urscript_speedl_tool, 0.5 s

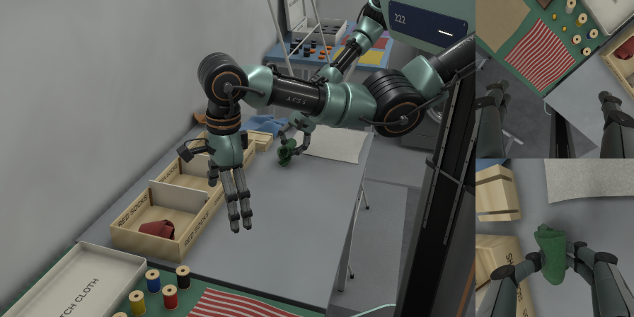R 165 740 1363, -33 93 13, 87 36 -35, 15, tips 0 -16 144, 12 16 145, -12 16 145. L -28 488 700, 0 100 0, -38 0 93, 126, tips 0 75 145, 12 -74 147, -12 -74 147. Base. Camera 800, -1 50 87, 100 1 0

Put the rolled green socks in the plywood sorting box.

speedl(in_tool([-0.060, -0.044, -0.083, -0.05, 0.11, 0.28]), a=5) # right
rq_move(254) # right
set_thumb([0.000, 0.000, 0.000]) # right
set_index([0.000, 0.000, 0.000]) # right
set_middle([0.000, 0.000, 0.000]) # right
speedl(in_tool([0.000, 0.000, 0.000, 0.00, 0.00, 0.00]), a=5) # left
rq_move(0) # left
set_thumb([0.000, 0.000, 0.000]) # left
set_index([0.000, 0.000, 0.000]) # left
set_middle([0.000, 0.000, 0.000]) # left
set_base([0.000, 0.000, 0.000])
